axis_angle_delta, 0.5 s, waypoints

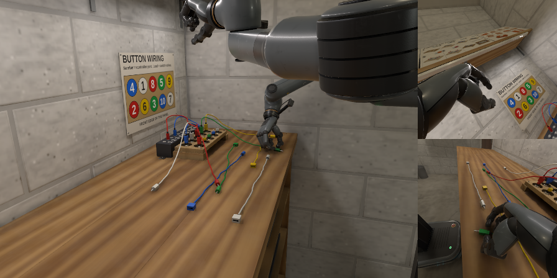R 406 -281 867, -44 15 -89, 49 87 -10, 8, tips 17 29 108, 25 64 109, 6 44 75, -13 40 67. L 542 121 1289, 70 -42 -57, -49 30 -82, 12, tips 16 -27 124, 25 -66 125, 6 -44 75, -13 -40 67. Base. Camera 152 840 1226, 42 -87 -27, -90 -43 -2

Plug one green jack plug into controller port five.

right position: -0.1 0.0 -0.8; rotation: 0.70 -0.71 -0.02 0.1; thumb: 0.0 0.1 -0.1; index: 0.0 0.0 0.0; middle: 0.0 0.0 0.0; ring: 0.0 -0.1 0.0
left position: 0.0 0.0 0.0; gripper: 1.2; index: 0.0 0.0 0.0; middle: 0.0 0.0 0.1; ring: 0.0 0.0 0.0
base: 0.0 0.0 0.0
